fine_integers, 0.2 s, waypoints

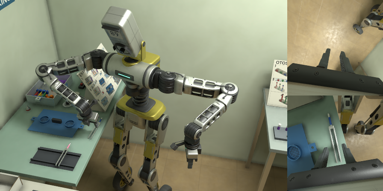R 229 -163 882, -33 -8 -94, -27 96 1, 40. L 248 458 949, 1 0 -100, -85 -52 -1, 29. Base. Camera 1185 808 2105, -67 -43 -61, -53 85 -1
22859,-16319,88249,3752,-27676,565,3975,24808,45833,94858,-27363,15288,-45,2949,0,0,0

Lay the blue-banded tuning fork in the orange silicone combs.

22716,-16454,87857,3770,-27688,550,3975,24808,45830,94859,-27364,15289,-44,2949,5,0,1
